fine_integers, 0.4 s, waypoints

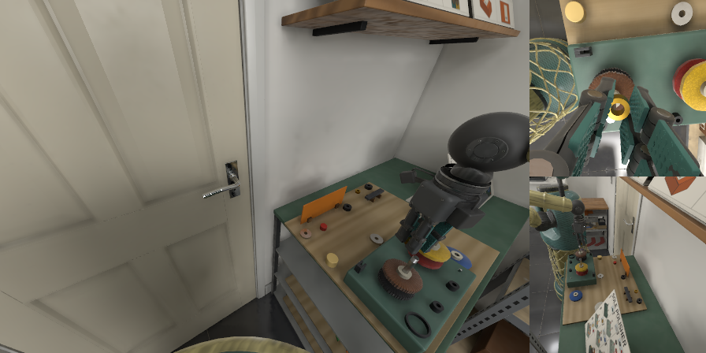R 515 -101 226, 1 1 -100, 64 -77 0, 18. Camera 124 46 561, 70 45 -56, 54 -84 0
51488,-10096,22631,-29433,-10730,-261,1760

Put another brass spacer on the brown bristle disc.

50654,-10853,22554,-29474,-10728,-98,0
